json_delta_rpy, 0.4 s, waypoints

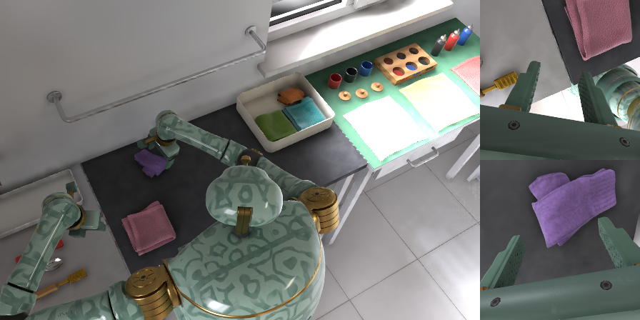R 617 7 81, 17 16 -97, 95 22 20, 84. L 391 302 207, 14 -27 -95, -54 -83 15, 45. Base. Camera -289 285 1451, 46 -32 -83, -49 -87 6

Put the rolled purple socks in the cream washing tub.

{"right": {"position": {"x": 1.6, "y": 5.0, "z": -3.6}, "rotation": {"roll": -0.1, "pitch": 0.1, "yaw": 1.1}}, "left": {"position": {"x": -0.1, "y": -0.1, "z": 0.0}}, "base": {"forward": 0.0, "left": -0.1, "turn_left": 0.0}}
